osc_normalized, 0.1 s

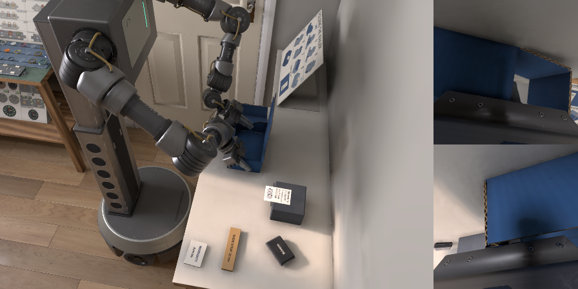R 525 -117 27, 63 -3 -78, 5 100 1, 10. L 511 93 37, 80 -3 -60, 4 100 0, 2. Base. Camera 543 -980 1156, -11 64 -76, 99 16 0

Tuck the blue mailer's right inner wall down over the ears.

[0.010, 0.014, 0.073, 0.012, 0.031, 0.014, 0.85, 0.013, -0.004, 0.004, 0.000, 0.003, 0.014, 1.00, -0.001, 0.000, 0.002]
